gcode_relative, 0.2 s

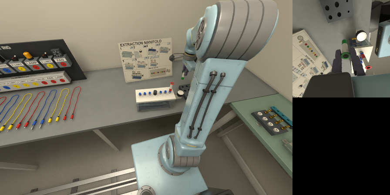R 447 -192 217, 0 0 -100, -100 9 0, 20. Base. Head -15 52. Camera 12 165 607, 60 -16 -79, -26 -97 0

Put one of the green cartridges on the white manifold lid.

G91 G1 X-13.7 Y35.3 Z26.0 A-0.1 B-0.3 C-0.8 S0.0
